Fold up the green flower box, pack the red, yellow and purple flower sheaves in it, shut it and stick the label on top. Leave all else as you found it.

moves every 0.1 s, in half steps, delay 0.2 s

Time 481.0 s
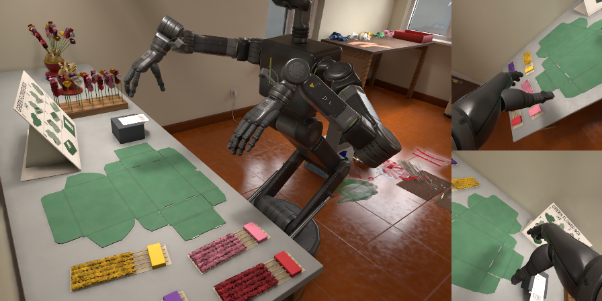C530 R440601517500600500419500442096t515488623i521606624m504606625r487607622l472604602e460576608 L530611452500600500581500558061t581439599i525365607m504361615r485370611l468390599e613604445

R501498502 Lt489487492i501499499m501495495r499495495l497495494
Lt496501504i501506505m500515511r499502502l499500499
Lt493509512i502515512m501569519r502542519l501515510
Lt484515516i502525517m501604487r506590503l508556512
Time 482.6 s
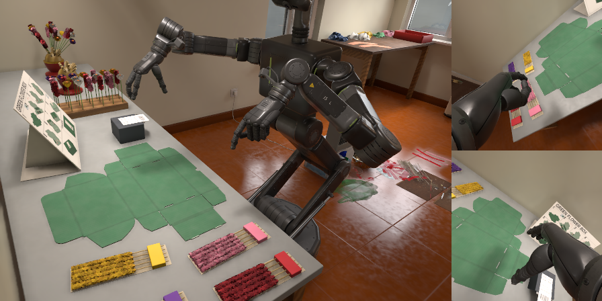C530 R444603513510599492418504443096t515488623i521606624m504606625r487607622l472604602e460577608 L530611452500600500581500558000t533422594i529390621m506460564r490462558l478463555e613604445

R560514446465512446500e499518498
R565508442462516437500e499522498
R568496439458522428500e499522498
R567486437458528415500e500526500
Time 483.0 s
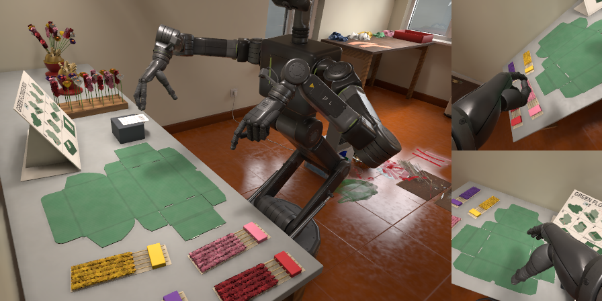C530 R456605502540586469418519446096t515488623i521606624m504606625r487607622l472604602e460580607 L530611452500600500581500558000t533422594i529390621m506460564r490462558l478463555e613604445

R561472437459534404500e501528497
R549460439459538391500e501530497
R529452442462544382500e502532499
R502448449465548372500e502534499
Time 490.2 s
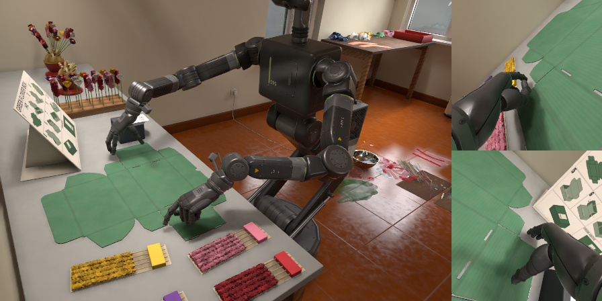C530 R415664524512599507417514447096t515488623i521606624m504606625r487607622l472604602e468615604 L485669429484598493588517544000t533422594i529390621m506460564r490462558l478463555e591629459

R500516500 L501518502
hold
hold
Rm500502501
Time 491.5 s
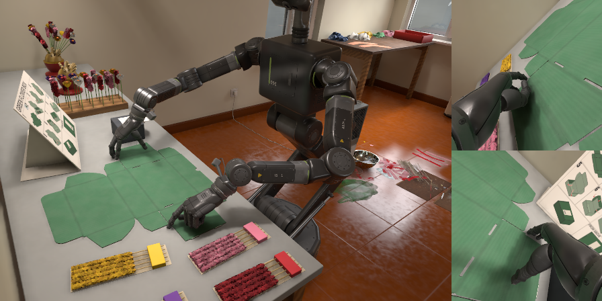C530 R419668526510599506416512447096t515488623i521606624m504614624r487607622l472604602e468618610 L489674432484598492588518544000t533422594i529389621m506460564r490462558l478463555e597631459

R554506534m500489502 L548500534
R552506535m500490502 L545500533i500504502
R552508535m500490502 L545500533499502498500i500504502
R551508533502502495500i500499500m500491502 L545500533
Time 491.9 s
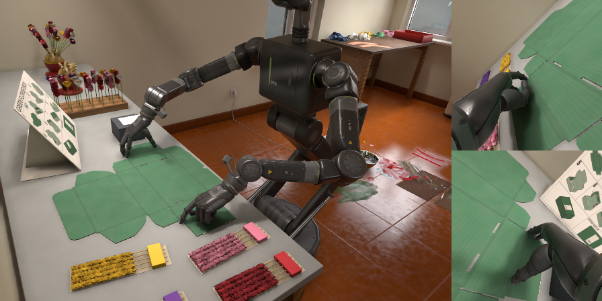C530 R429668531510599506416511447096t515488623i521607624m504610625r487607622l472604602e469620618 L497674438484598492588518544000t533422594i529390621m506460564r490462558l478463555e607632459

R551508533m500491502 L545500533
R548508530m500491502 L544500529
R546508529 L541500526
R544508529m500491502e505498528 L540502524i501503501
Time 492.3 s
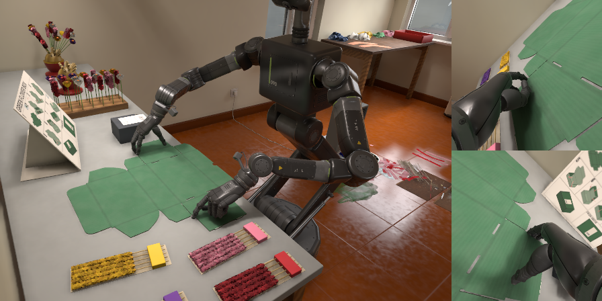C530 R438668537510599505416511447096t515488623i521605624m504607625r487607622l472604602e471622626 L506674444483598492588518543000t533422594i529390621m506460564r490462558l478463555e615632459

R546508529e505496528 L540502524
R546508529 L540500524
R546508529 L539500527
R544508529 L539500527
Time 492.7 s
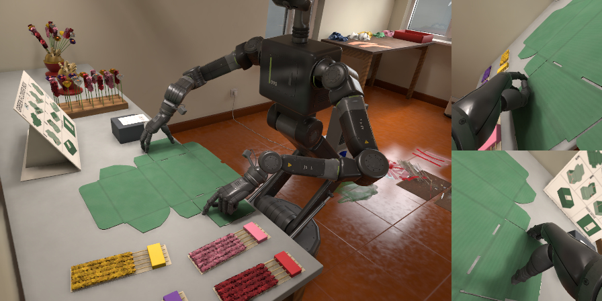C530 R445668542510599505416511447096t515488623i521605624m504606626r487607622l472604602e472621631 L514674449484598492588518543000t533422594i529390621m506460564r490462558l478463555e623631460

R536508524 L532500521
R522508516 Li499504501
Rm501494501
hold
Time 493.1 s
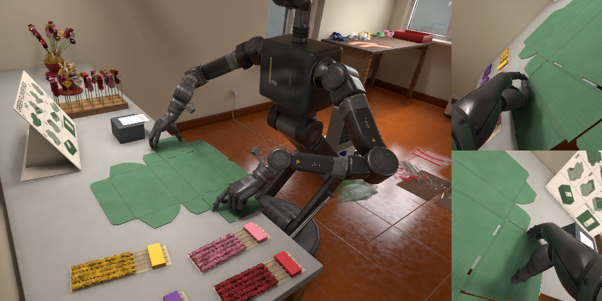C530 R452667546510599505416511447096t515488623i521605624m504605626r487607622l472604602e473622635 L520674453484598492588518543000t533422594i530390621m506460564r490462558l478463555e629629460

hold
hold
Le499514509
Ri500501500m500495501 Le500534525
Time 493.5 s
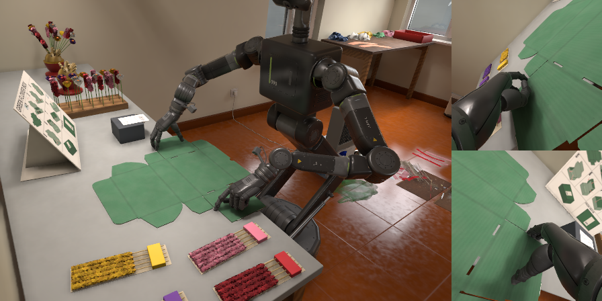C530 R452667546510599506416511447096t515488623i521605624m504605625r487607622l472604602e473622636 L520674453484598492588518543000t533422594i529391621m506460564r490462558l478463555e629629460

L501502502i499502501e499550540
Le495556548
Rm500495501 Le491558554
Ri500499500 Li500502501e486558558
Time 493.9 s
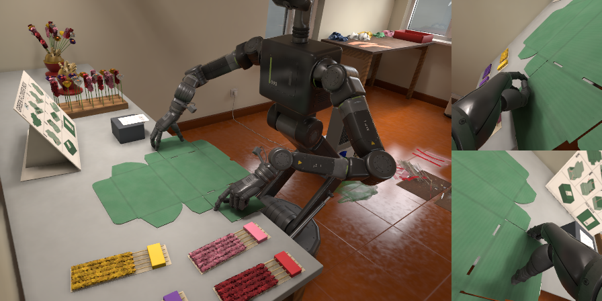C530 R452668546510599506416511447096t515488623i521606624m504606625r487607622l472604602e473622636 L520674453484598492588518543000t533422594i529391621m506460564r490462558l478463555e628637467

Rm500495501 Le483556561
R507494502 L499488498500502500500i500501501e484538541
R513474500503498497500m500496501 L496472495501504502500
R538466483500490500500 L487468487498512507500
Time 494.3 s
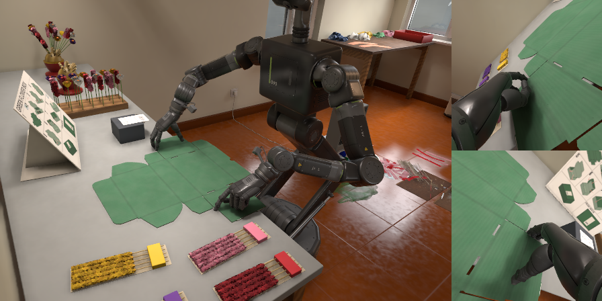C530 R453667546510599506416512447096t515488623i521606624m504605625r487607622l472604602e473622635 L520673453483598492589518543000t533422594i528391622m506460564r490462558l478463555e626647477

R571474461495482504500m500502500 L475480477499524515500i500499499
R600492445494476506500m500504499 L471496470499532522500
R607500442492474509500m500504499e505526454 L468502467500532523500
R607502442492472509500 L468502467498532526500
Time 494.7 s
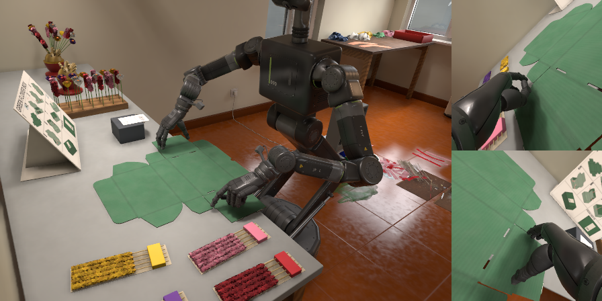C530 R464663540508600505421509439096t515488623i521605624m504604626r487607622l472604602e473624631 L516669449475597495592526530000t533422594i528391622m506460564r490462558l478463555e626643473

R605502443492472507500 L466500467498532526500
R603504444494472506500 L467502465498532524500
R604508446492474507500 L468502462500532523500e466490482
R579516460494480506500 L468502462500532523500
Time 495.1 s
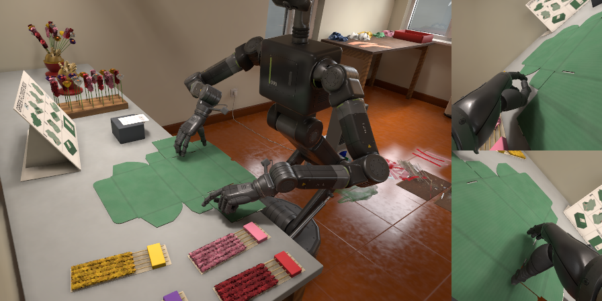C530 R484664528501600501434502425096t515488623i521605624m504606625r487607622l472604602e475629620 L509670443459591501591540510000t533422594i528391621m506460564r490462558l478463555e625637465

R544524479 L466502467498532526500
R513526495498496501500 L464502470498532526500
R503522501 L464502470498532524500
R501514504496500506500 L469500472496528520500
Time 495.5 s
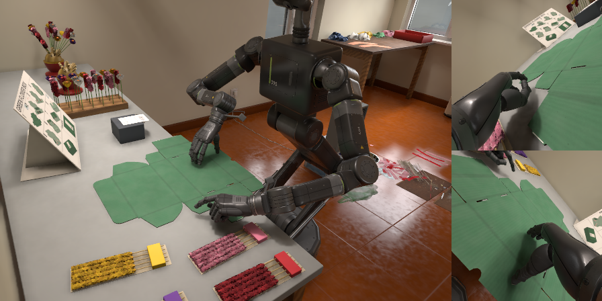C530 R495668522498600498441498419096t515488623i521605624m504606625r487607622l472604602e478634614 L502671436446584511583555491000t533422594i528391621m506460564r490462558l478463555e612641466

R502508506490500514500 L476498479497522516500
R504510507486500520500m500501500 L486500490499514511500
R504510507481500525500e512514523
R506510506480500528500m500501500
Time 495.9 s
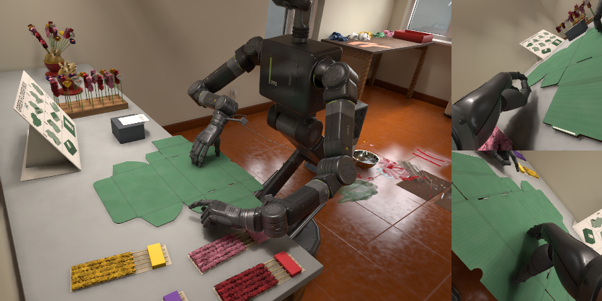C530 R495670522491599492442489420096t515487623i521605624m504606625r487607622l472604602e480636617 L496671432439577520574564478000t533422594i528391621m506460564r490462558l478463555e598640466

R507510508479500526500
R504508507484500520500t500502500
R502508506489500517500t500502501m500501501 L498498501
R501506504493500511500 L479506513
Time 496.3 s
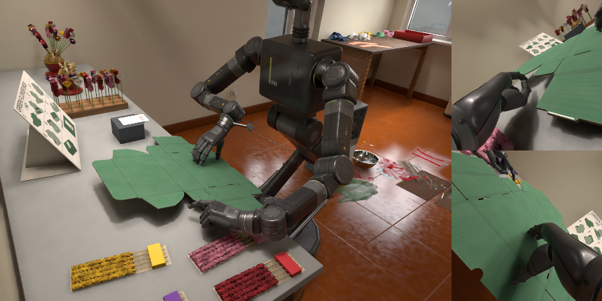C530 R496671523474595480445469422096t515487623i521605624m504607625r487607622l472604602e483639621 L496671432439577520573564478000t533422594i528391621m506460564r490462558l478463555e597640466

Rm499500501 L449516530499500503500
Rm500499500 L428518543
R496502501 L424514545
Rt501501500 L438506542
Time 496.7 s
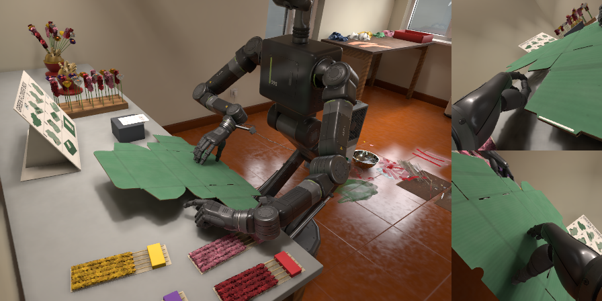C530 R496671523470593477447464423096t514488623i521605624m504607626r487607622l472604602e484640622 L488674437438576520572565477000t533422594i528391621m506460564r490462558l478463555e591641468

L450500540
R498502501501500497500m500499500 L471492527501500502500
R496500501506500494500 L486484513502500506500
R496498499510500486500t501502501m500498500 L497478503503500509500
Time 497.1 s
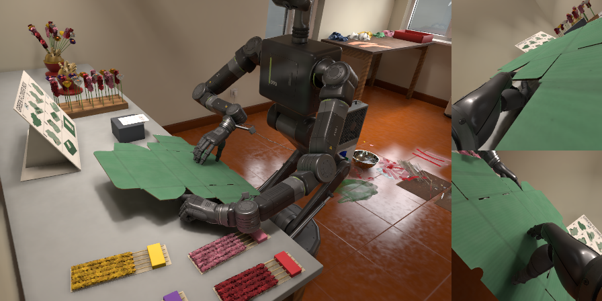C530 R496671523471593477447464423096t515487623i521605624m504607625r487607622l472604602e484640622 L478674444438576520572565477000t533422594i528391621m506460564r490462558l478463555e584641472

R495496498515500482500 L499474503505500513500
R495498498516500480500t500501500 L499478503504500511500i501499500
R496500499518500477500t500499500m500498501e483482480
R494502500519502476500m501498502
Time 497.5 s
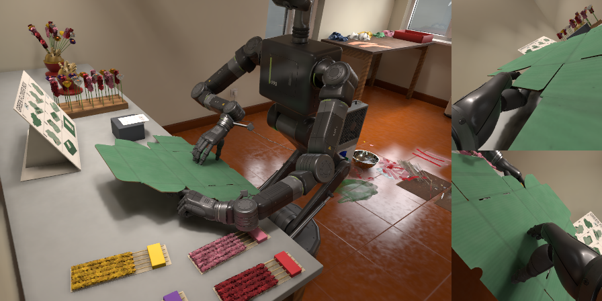C530 R496670522479596484444475421096t516489623i521605624m503607624r487607622l472604602e482638620 L477670445433571522568571479000t533422594i529391622m506460564r490462558l478463555e584642473

R493504498519502475500
R491508499523500473500 Li500498499
R491512499528500471500
R493512498533500472500m501499502 L498490501501500502500
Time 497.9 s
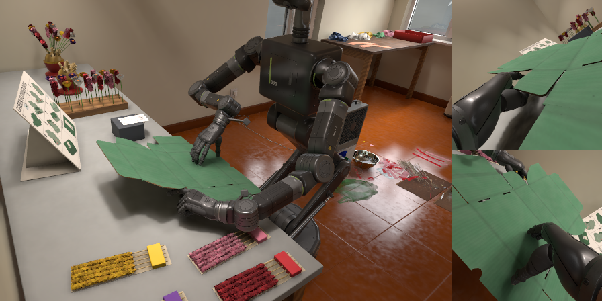C530 R495668522493599493442490420096t516488623i521605624m503606624r487607622l472604602e479635616 L478670445432570522567571479000t533422594i529391622m506460564r490462558l478463555e584642473

R494512500533498474500 L496484499501500504500
R496514501527498480500 L496484499501500504500t499500500
Li501497498
hold
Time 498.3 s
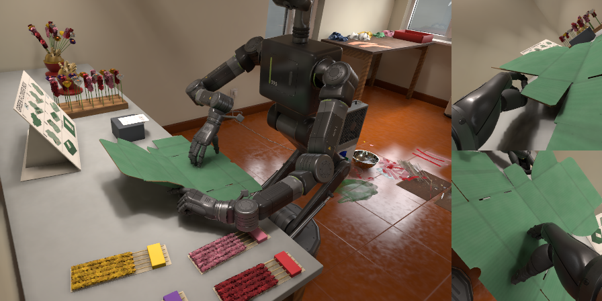C530 R494667521505600508442510419096t516488623i521605624m503605625r487607622l472604602e477632610 L477668444431569523566573480000t533422594i528391622m506460564r490462558l478463555e584642473

Rm501501502
L501496502498500501500
Le507498496
Rm502501502 Li501497499
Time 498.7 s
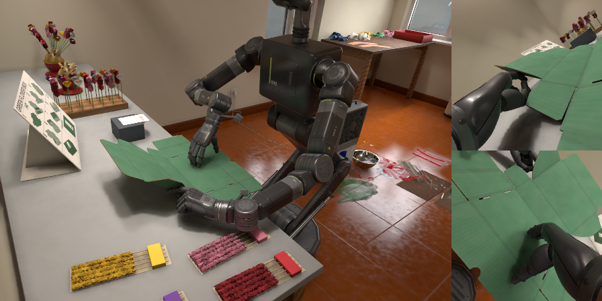C530 R494667521505599509442510419096t516488623i521605624m504605625r487607622l472604602e477632609 L477668444431569523566573480000t532422594i528391621m506460564r490462558l478463555e584642473

L499498503
Rm502502502
L500492506501502502500i501497499
L505474513503508509500
L512456523506514517500i502496499
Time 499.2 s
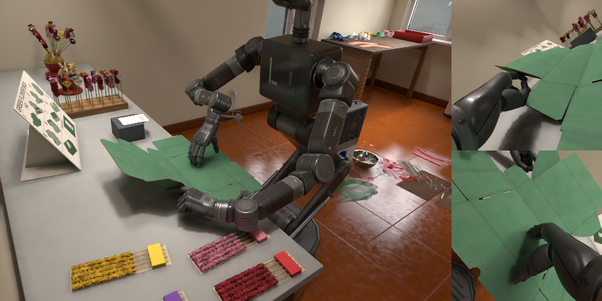C530 R494667521505599509442510419096t516488623i521605624m504605626r487607622l472604602e477632609 L477668444431569522565573480000t532422594i528391621m506460564r490462558l478463555e584642472

Rm501503501 L524446532506516517500t501500500
L534446537505516513500
L545448540503518508500i503495498
L550454542500520500500i503495497
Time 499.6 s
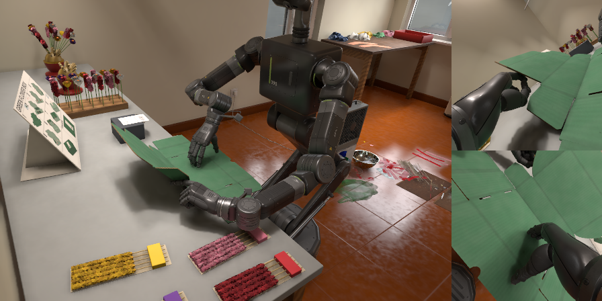C530 R494667521505599509442510419096t516488623i521605624m504606626r487607622l472604602e477632609 L480660448427561530557579478000t533422594i528390622m506460564r490462558l478463555e588644473

L555462543495524491500i503495497
L555468545490528484500e549480469
L552476541487532479500i502499499
Rm502502500 L550482540484532478500i501501500
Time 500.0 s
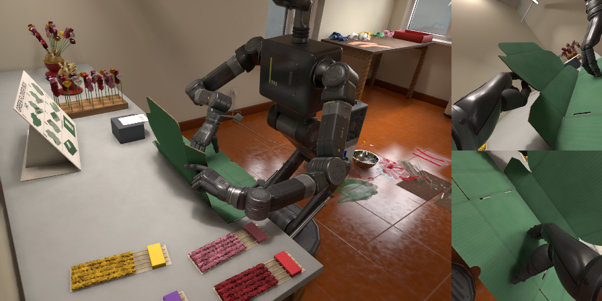C530 R494667521505599509442510419096t516488623i521605624m504606626r487607622l472604602e477632609 L490652456433563539554578469000t533422595i529387620m506460564r490462558l478463555e598643470

L546492535482532477500
L544500531482530477500
Rm502502501 L541506526480526479500i499503501
L538512525482522483500i499502501
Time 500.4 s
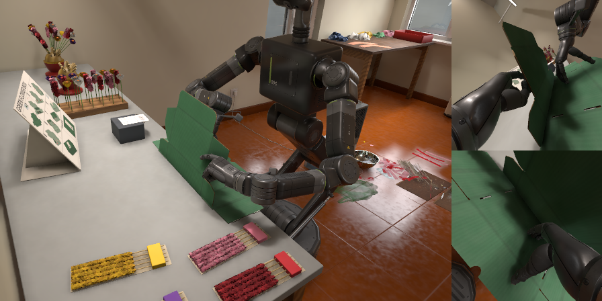C530 R494667521505599509442510419096t516488623i521605624m504607625r487607622l472604602e477632609 L501650464452576544557565449000t533422595i530387620m506460564r490462558l478463555e602637463

L530514521485518486500i499502501
L524514515488512489500
L517514513i500503502
L514514510497504497500
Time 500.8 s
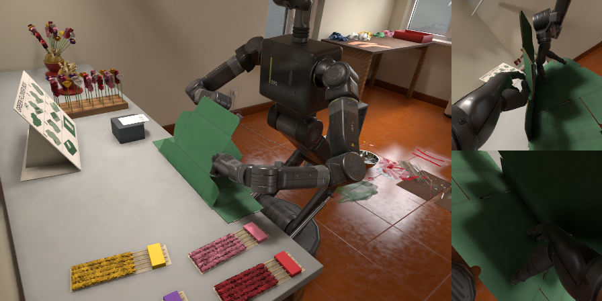C530 R494667521505599509442510419096t516488623i521605624m504607625r487607622l472604602e477632609 L508652468467585541555553435000t533422594i528388620m506460564r490462558l478463555e604635461

Rm502501502 L510512509i502505502
hold
Lt500501501i503507503
L502506506i503508503
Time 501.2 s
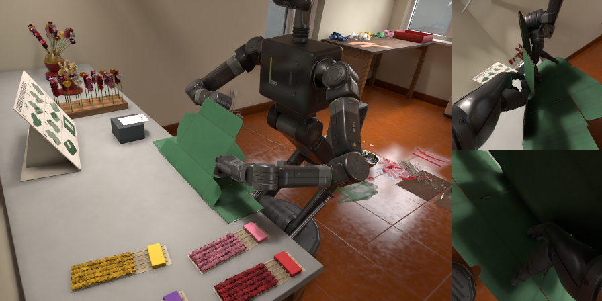C530 R494667521505599509442510419096t516488623i521605624m504607625r487607622l472604602e477632609 L511654469469586540555551434000t533421594i525386620m506460564r490462558l478463555e606635461

Li504508503
Rm502500502 Li504509503
hold
L495504498501500502500i505509503
R501518504509498490500 L479494482508490510500i505510503
L462486462514480516500i505510503
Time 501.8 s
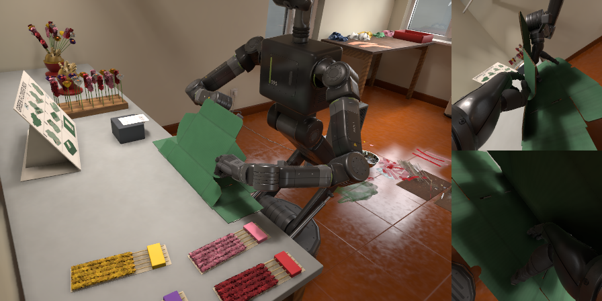C530 R494667521505600508442510419096t516488623i521605624m504607625r487607622l472604602e477632609 L511654470468586540555551434000t532422594i525387620m506460564r490462558l478463555e606635461

Rm502499501 L455484448518474521500i504508502
L453486442520472523500
L457498441518470523500e480516515
Rm503500501 L460506438517468524500
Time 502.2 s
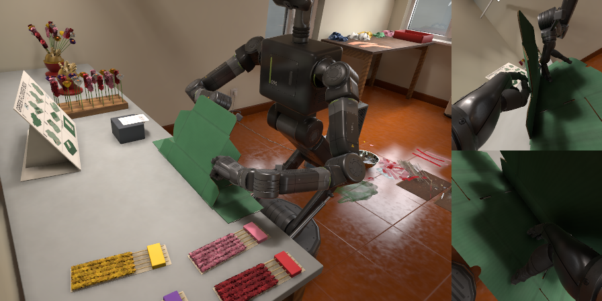C530 R494667521506599509442510419096t516488623i521605624m504607625r487607622l472604602e477632609 L504651463454578543557563447000t533422595i531396623m506460564r490462558l478463555e602638464

L463518428514468523500i501500500
L463528417513468519500i497494499
L468538407507470515500i499494499
L482542409502474506500i497494498
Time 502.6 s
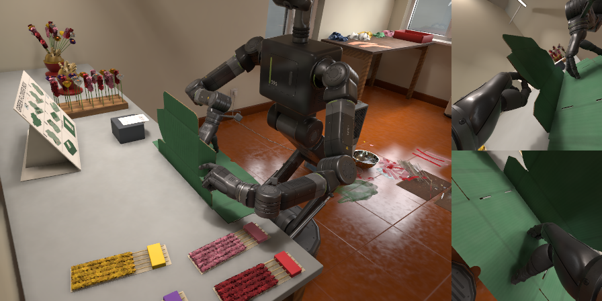C530 R494667521506599509442511419096t516488623i521605624m504607625r487607622l472604602e477632609 L495653449435564540555577467000t533422595i533397623m506460564r490462558l478463555e596641467

L500538426497478491500
Rm502500502 L516532448492484475500
Rm502500502 L525524479488488466500
L526518502487490462500
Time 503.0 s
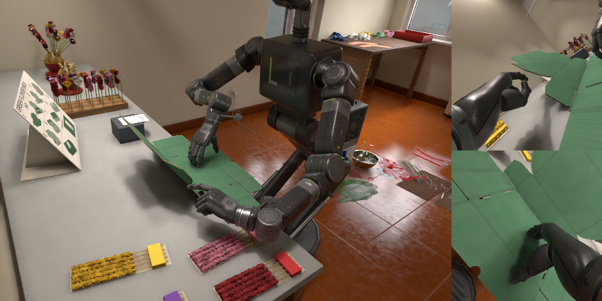C530 R494667521506599509442511419096t516488623i521605624m504606625r487607622l472604602e477632609 L493660433429563530559577478000t533422595i529391621m506460564r490462558l478463555e591638465

L524514515486490460500e568492483
L524512515486490460500e562482477
Rm502500502 L524514515489490461500e550474474
L524516515489490461500
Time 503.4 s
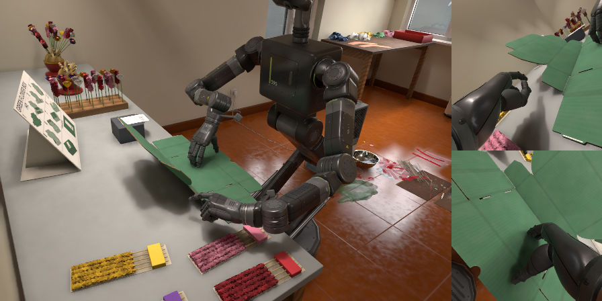C530 R494667521506599509442511419096t516488623i521605624m504606625r487607622l472604602e477632609 L498665433446582519578557476000t533422595i529390621m506460564r490462558l478463555e603636462

L522516516489492461500
L522514514490492463500
L516510509492494469500
L511508507495494479500
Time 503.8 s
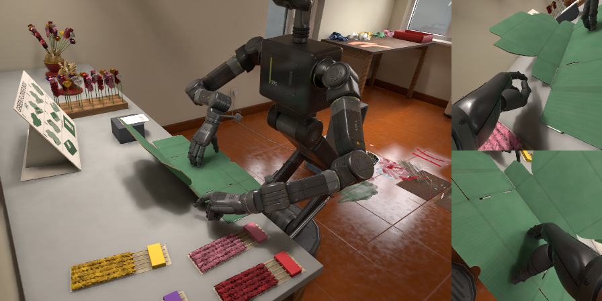C530 R494667521506599509442511419096t516488623i521605624m504606626r487607622l472604602e477632609 L504669435468594509592533478000t533422595i529390621m506460564r490462558l478463555e609630457

Rm502500501 L504504505496498489500
hold
hold
hold
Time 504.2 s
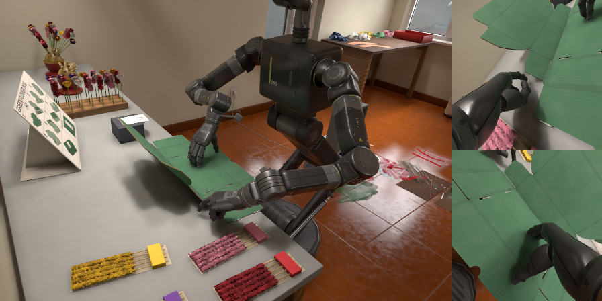C530 R494667521506599509442511419096t516488623i521605624m504606626r487607622l472604602e477632609 L507670436480598505596521480000t533422595i529390621m506460564r490462558l478463555e610628456

hold
hold
L498502501
hold
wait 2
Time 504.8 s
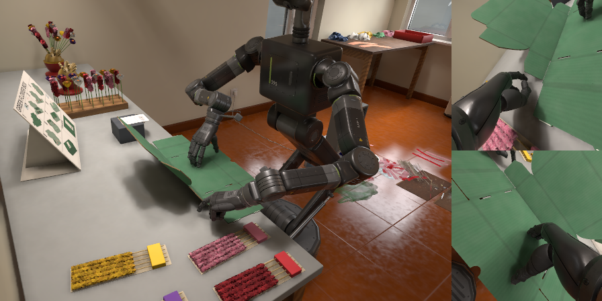C530 R494667521506599509442511419096t516488623i521605624m504606625r487607622l472604602e477632609 L507670436480598505596520479000t533422595i529390621m506460564r490462558l478463555e609628456

L491494510
L482490517
L479490526500502500500
L486492528
L506486530
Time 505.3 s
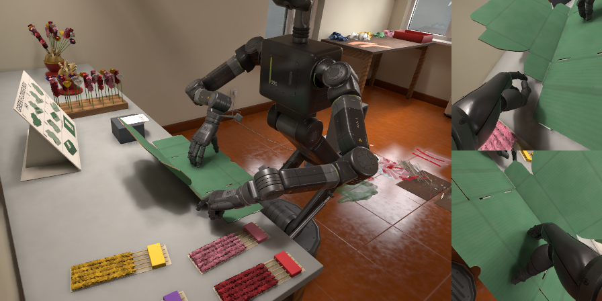C530 R494667521506599509442511419096t516488623i521605624m504606625r487607622l472604602e477632609 L505669438480598505596521479000t533422595i529390621m506460564r490462558l478463555e608628456

L527480531501502502500
L542480536502506506500
Rm502501501 L546482543501510508500
L537484553501514508500
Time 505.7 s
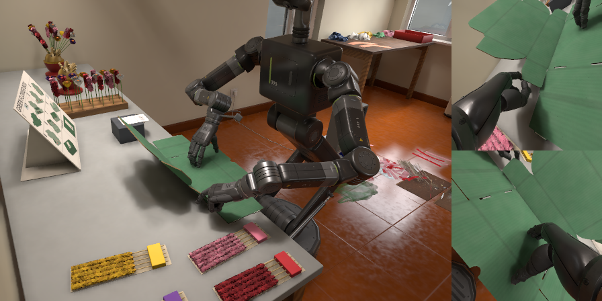C530 R494667521506599509442511419096t516488623i521605624m504606625r487607622l472604602e477632609 L507666444479598505595521478000t533423595i528390621m506460564r490462558l478463555e614628456

L522486560503514509500i501501501
L503490564505514509500
L486494566504514507500
L469496563500510500500
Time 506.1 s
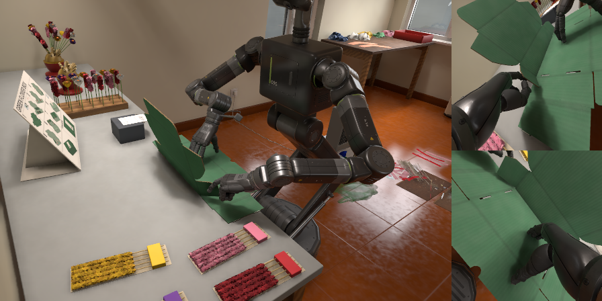C530 R494667521506599509442511419096t516488623i521605624m504607625r487607622l472604602e477632609 L513664454474596508592528471000t533423595i528390621m506460564r490462558l478463555e623628457

L458496557497504492500
L452500544494500487500i501498499
L448508534495500485500i501498499
L450512519495500487500
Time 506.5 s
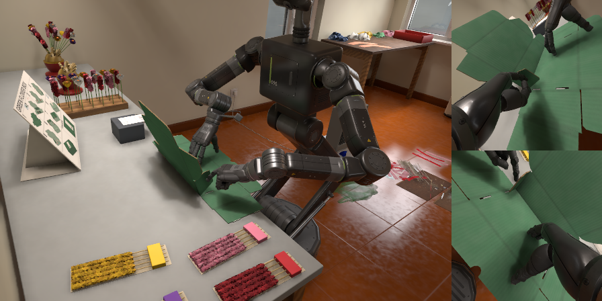C530 R494667521506599509442511419096t516488623i521605624m504607625r487607622l472604602e477632609 L508663466475596509590526466000t533423595i529392622m506460564r490462558l478463555e615630458

Rm502499501 L453512510496500489500
Rm502499502 L465512501
L481508500499500496500i500499499
L518492496501500504500
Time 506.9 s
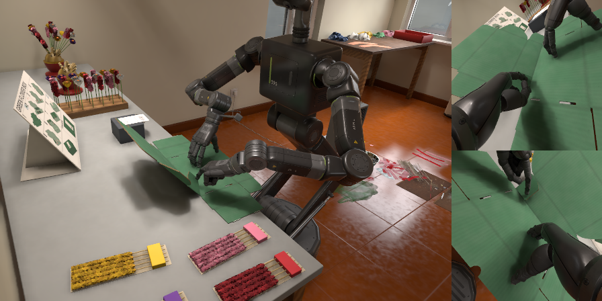C530 R494667521506599509442511419096t516488623i521605624m504607625r487607622l472604602e477632609 L499665470484598507592518466000t533423595i529390622m506460564r490462558l478463555e604632459

L552476491504500511500
L574472475506500517500
L576474462506500517500
L572476446504496511500i499500501
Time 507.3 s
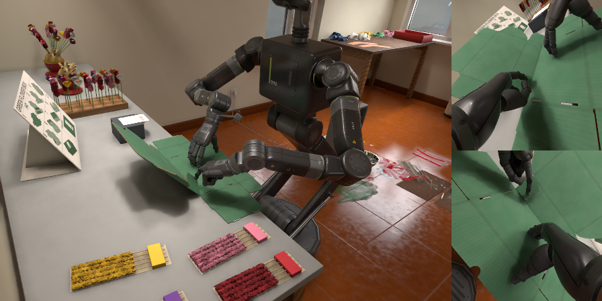C530 R494667521506599509442511419096t516488623i521605624m504606625r487607622l472604602e477632609 L504663469480598508591522466000t533423595i529390621m506460564r490462558l478463555e614630458

L570478440502494506500
L562482464505498509500
L553486495507504515500i500501500
L548488517509508520500
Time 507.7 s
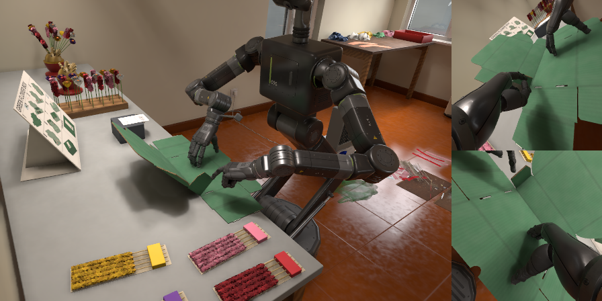C530 R494667521506599509442511419096t516488623i521605624m504607625r487607622l472604602e477632609 L518659459472596509590530469000t533423595i529389621m506460564r490462558l478463555e629624457

L544488519507506521500
L528492514505504513500e540488512
L510498505e516492503
hold
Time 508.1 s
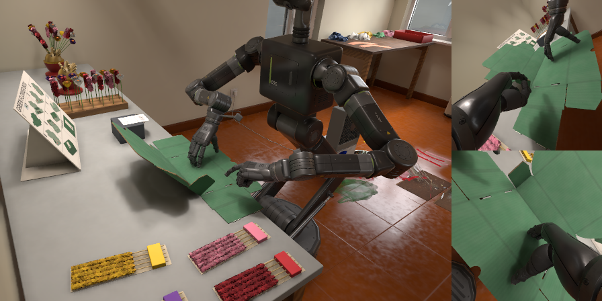C530 R494667521506599509442511419096t516488623i521605624m504607625r487607622l472604602e477632609 L527656461460590515584543467000t533423595i529390621m506460564r490462558l478463555e641621460

L496502499502500499500
Rm502499501
L498500501
hold
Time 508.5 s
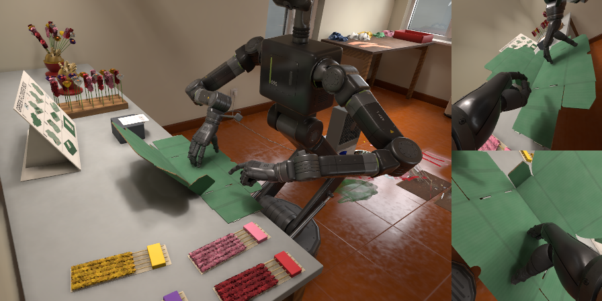C530 R494667521506599509442511419096t516488623i521605624m504607625r487607622l472604602e477632609 L527656461459590516584544467000t533423595i529390621m506460564r490462558l478463555e641621460

R499518504 B498500500
R496518501 B496500500
R493518498 B494500500
R490518495 B492500500
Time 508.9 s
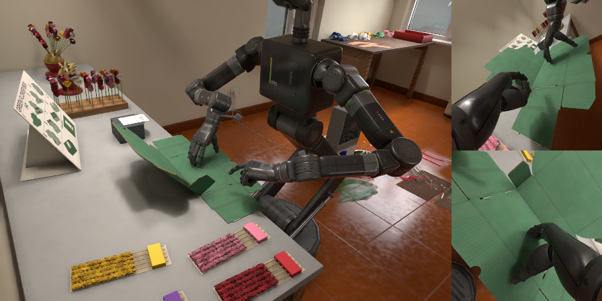C530 R494667521506599509442511419096t516488623i521605624m504607625r487607622l472604602e477632610 L528656462459590516584544467000t533423595i529390621m506460564r490462558l478463555e642621460

R485518494 B490500500
R482518491e497492491 B488500500
R482518489e496492489 B486500500
R479518488m502498502e495492487 B485500500
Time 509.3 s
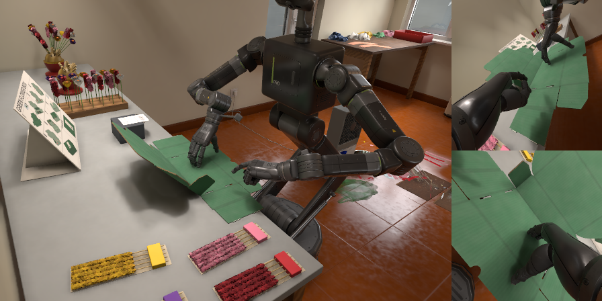C530 R494667521506599509442511419096t516488623i521605624m504607625r487607622l472604602e480631611 L531656464459590516584544467000t533423595i529390621m506460564r490462558l478463555e645621463

R478518486 B485500500
R477518487 B484500500
R476518485 B484500500
R474518486m502496502 B483500500
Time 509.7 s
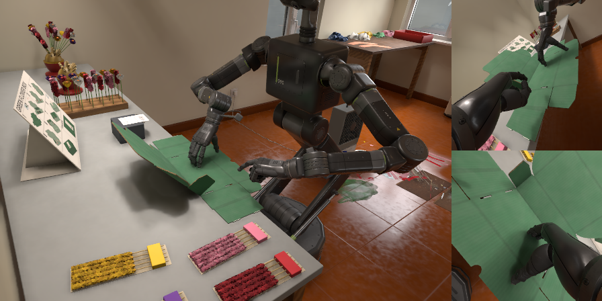C530 R494667521506599509442511419096t516488623i521605624m504608625r487607622l472604602e484629612 L536656468459590516584544467000t533423595i529390621m506460564r490462558l478463555e650621466

R476518485 B484500500
R476520485 B484500500
R477520487m502495503 B484500500
R479518488 B485500500
